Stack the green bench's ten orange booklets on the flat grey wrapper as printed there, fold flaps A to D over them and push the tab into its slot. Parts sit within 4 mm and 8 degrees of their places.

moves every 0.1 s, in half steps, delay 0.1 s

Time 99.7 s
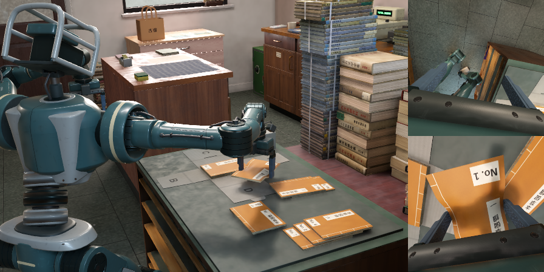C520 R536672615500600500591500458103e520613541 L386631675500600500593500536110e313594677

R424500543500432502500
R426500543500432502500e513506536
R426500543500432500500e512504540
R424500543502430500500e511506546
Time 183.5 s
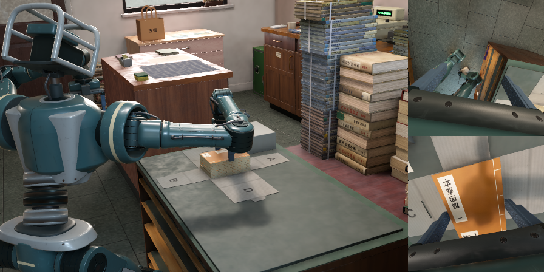C520 R514668647500600500538500407110e523623573 L386631675500600500593500536110e313594677

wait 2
R500486500 L511506494
R502472500500502500500 L524514488498500500500
R515464504497514504500 L544526477494500497500
R531462511497528508500 L562538465493500495500
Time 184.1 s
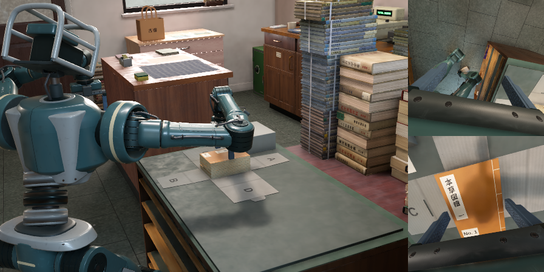C520 R515664647500600500536500407110e523622574 L390633673501600499593500536110e317595679

R548472516496544512500e499486520 L578546458493500495500
R560486519496556515500 L584550453490500496500
R566494520497560518500 L586550453490500496500e581516515
R566494520499562518500 L586550453491500494500e582518509
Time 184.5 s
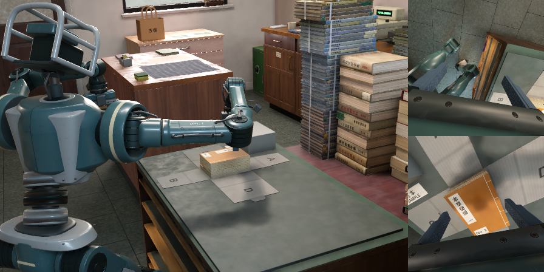C520 R525659651489599499502499400110e523620579 L406643664503600493593500536110e334599683

R564492520501562516500 L586550453491500493500e580522505
R563492522504562515500 L586552453491500494500
R565494522506560515500 L586550453491498494500
R566500520508560513500 L586550453491498494500
